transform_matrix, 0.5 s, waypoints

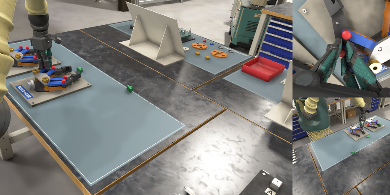R 723 -68 70, 1 0 -100, -100 5 -1, 11. Base. Camera -342 -632 648, 84 5 -54, 12 -99 9
matrix: -0.051 -0.999 0.012 0.723 -0.999 0.051 -0.002 -0.068 0.002 -0.012 -1.000 0.070; gripper: 0.011
base: 0.000 0.000 0.000

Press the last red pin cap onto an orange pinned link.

matrix: -0.051 -0.999 0.016 0.723 -0.999 0.051 -0.003 -0.068 0.002 -0.016 -1.000 0.075; gripper: 0.000
